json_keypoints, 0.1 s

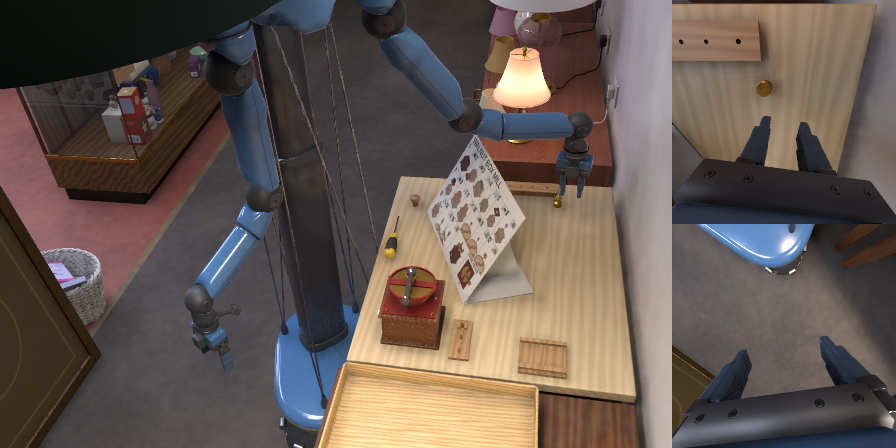R 132 -448 702, 0 0 -100, 98 22 0, 94. L 369 650 887, 1 1 -100, 84 54 2, 37. Base. Camera 1447 -711 2111, -70 37 -61, 53 84 -10
{"right": {"points": [131.7, -447.9, 821.6, 76.2, -460.9, 701.6, 187.4, -435.7, 701.6]}, "left": {"points": [367.0, 648.7, 1006.8, 392.6, 665.0, 887.2, 344.8, 634.2, 886.3]}, "base": [0.0, 0.0, 0.000]}

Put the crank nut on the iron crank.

{"right": {"points": [131.7, -448.1, 821.5, 76.2, -461.1, 701.5, 187.4, -435.9, 701.5]}, "left": {"points": [328.3, 658.8, 1001.3, 352.6, 674.5, 881.4, 304.5, 644.1, 881.2]}, "base": [0.0, 0.1, 0.000]}
